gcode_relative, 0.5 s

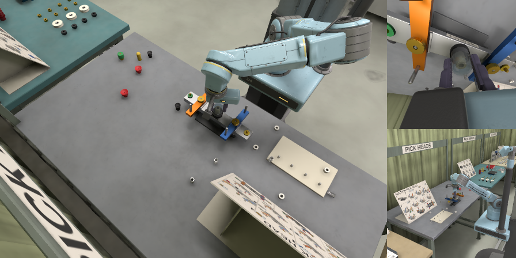R 528 -19 96, 0 0 -100, -55 84 0, 33. Base. Camera 951 228 775, -40 -31 -86, -63 78 1

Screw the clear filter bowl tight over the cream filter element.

G91 G1 X-15.8 Y0.4 Z-0.2 A0.3 B-0.8 C-59.4 S0.2
